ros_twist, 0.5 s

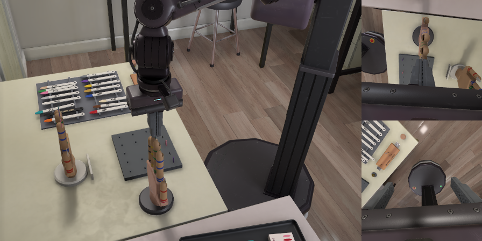R 442 36 1144, 0 0 -100, 0 -100 0, 110. L 199 657 1022, -1 0 -100, 75 66 -1, 0. Base. Camera -82 1253 1626, 26 -71 -66, -93 -37 3

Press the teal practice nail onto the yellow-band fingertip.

right_twist: {linear: {x: 0.000, y: 0.000, z: 0.000}, angular: {x: 0.00, y: 0.00, z: 0.00}}
right_gripper: {position: 0.110}
left_twist: {linear: {x: 0.000, y: -0.001, z: -0.015}, angular: {x: 0.00, y: 0.00, z: 0.00}}
left_gripper: {position: 0.000}
cmd_vel: {linear: {x: 0.000, y: 0.000}, angular: {z: 0.000}}
